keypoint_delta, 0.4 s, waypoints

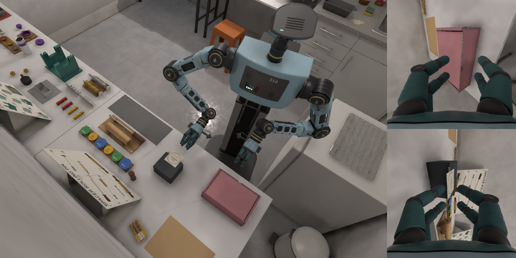R 35 1151 631, -58 26 -78, -15 -97 -21, 21, tips 19 -19 130, 19 19 130, -19 19 131, -19 -19 131. L 309 1096 508, -49 60 -63, 37 80 48, 51, tips 19 56 132, 19 -11 132, -19 -11 131, -19 56 131. Base. Camera 1253, 6 84 54, 100 -7 0

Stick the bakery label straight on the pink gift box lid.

R474520472499491498501509502t500504499i500493499m500492498r500508498 L501500500498496498501504502t500499499i500500500m500500500r500500500 B500500500
